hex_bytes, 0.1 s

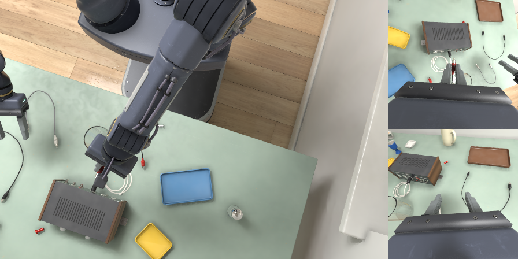R -507 945 126, 0 65 -76, -100 0 1, 58. L -234 877 27, -46 84 -30, -81 -26 52, 10. Base. Camera 1082, 1 99 15, 100 -1 0

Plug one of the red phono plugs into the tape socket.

7FE80480080080080077F7B98309248057C1784FFF800800800
